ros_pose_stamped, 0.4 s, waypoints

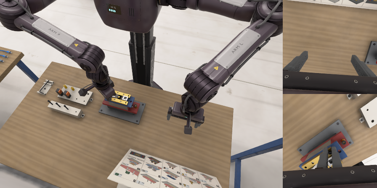R 403 -6 150, 0 0 -100, -50 -86 0, 9. L 423 362 172, 0 0 -100, 1 -100 0, 110. Base. Camera 709 287 857, -46 -18 -87, -31 95 -3
right_pose: {position: {x: 0.4034, y: -0.0056, z: 0.1497}, orientation: {x: 0.966, y: -0.260, z: -0.001, w: 0.002}}
right_gripper: {position: 0.0087}
left_pose: {position: {x: 0.4230, y: 0.3617, z: 0.1721}, orientation: {x: 1.000, y: 0.003, z: 0.000, w: 0.001}}
left_gripper: {position: 0.1100}
base: {forward: 0.0000, left: 0.0000, turn_left: 0.000}

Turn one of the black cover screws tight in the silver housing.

right_pose: {position: {x: 0.4016, y: -0.0083, z: 0.1490}, orientation: {x: 0.893, y: -0.450, z: -0.001, w: 0.003}}
right_gripper: {position: 0.0000}
left_pose: {position: {x: 0.4233, y: 0.3616, z: 0.1719}, orientation: {x: 1.000, y: 0.003, z: -0.001, w: 0.000}}
base: {forward: 0.0001, left: -0.0001, turn_left: 0.000}
